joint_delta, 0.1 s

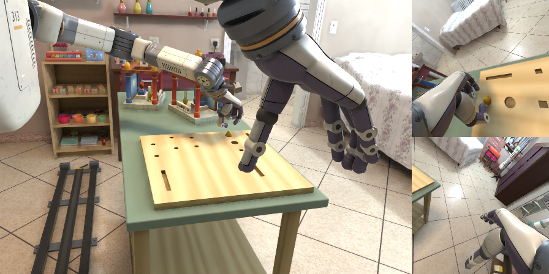R joints 5 110 -2 116 -89 51 -149, 484 -419 286, 0 0 -100, 100 0 0, 96, tips 15 -12 123, 21 106 124, 4 106 125, -13 107 122, -28 104 102. L joints 71 42 -85 83 40 -71 81, 667 286 51, 0 0 -100, -87 -50 0, 20, tips 16 -22 107, 17 -72 108, 6 -44 74, -10 -40 66, -22 -39 59. Torso joints 672. Base. Camera 294 -704 439, 26 89 -38, 96 -26 5

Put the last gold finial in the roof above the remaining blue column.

R501500499500500500500500 L488496499491489512506501t500501499i500500500m500500500r500500500l500500500 B500500500
